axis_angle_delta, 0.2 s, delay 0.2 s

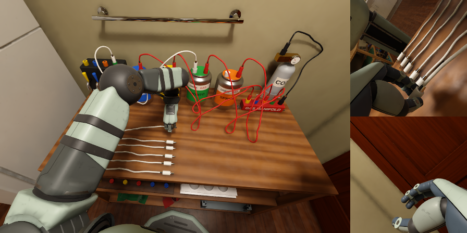R 496 -558 299, 98 -14 15, -16 -98 9, 26, tips 12 20 104, 20 59 105, 5 58 105, -8 34 55. L 488 125 63, 5 -5 -100, 99 15 4, 10, tips 13 -26 104, 20 -48 106, 6 -49 105, -9 -35 47. Base. Head 13 50. Camera 130 16 582, 62 15 -77, 23 -97 0

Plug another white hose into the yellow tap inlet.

right position: -0.1 0.0 0.0; gripper: 2.6; thumb: 0.0 0.0 0.0; index: 0.0 0.0 0.0; ring: 0.0 0.0 0.0
left position: 0.1 1.2 7.6; rotation: 0.04 -0.73 -0.69 14.7; gripper: 0.0; thumb: 0.3 -2.1 -0.8; index: -0.3 1.4 -0.5; middle: -0.1 1.1 -0.5; ring: -0.1 0.0 0.0
base: 0.0 0.0 0.0
head: -0.1 0.0
